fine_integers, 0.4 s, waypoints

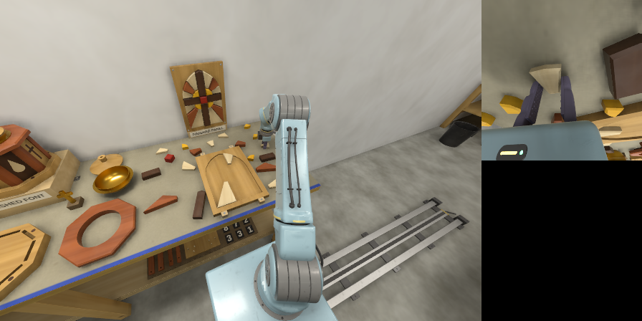R 625 -241 856, 0 0 -100, -95 30 0, 31. Base. Head -22 45. Camera 15 154 1456, 66 -27 -71, -38 -92 0
62478,-24086,85647,18530,-25358,24,3064,0,0,0,-3909,7827

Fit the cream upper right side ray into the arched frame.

62376,-23996,86295,18523,-25374,26,2716,-1,-9,0,-3905,7828
